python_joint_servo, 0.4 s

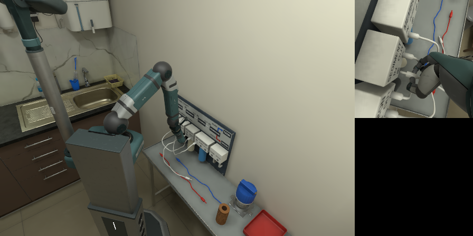R joints 37 50 124 -13 119, 442 -260 970, 74 10 -66, -56 -45 -69, 2, tips 18 34 107, 20 56 108, 6 45 63. Torso joints 859. Base. Camera -619 -429 1933, 79 15 -59, 21 -98 3
arm.servo_j([0.645, 0.873, 2.162, -0.219, 2.080])
arm.gripper.move(0.002)
arm.move_thumb(0.018, 0.034, 0.107)
arm.move_index(0.020, 0.056, 0.108)
arm.move_middle(0.006, 0.045, 0.063)
torso.move(0.859)
base.move(0.000, 0.000, 0.000)

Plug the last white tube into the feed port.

arm.servo_j([0.653, 0.875, 2.117, -0.180, 2.064])
arm.gripper.move(0.000)
arm.move_thumb(0.018, 0.046, 0.101)
arm.move_index(0.021, 0.045, 0.102)
arm.move_middle(0.006, 0.044, 0.063)
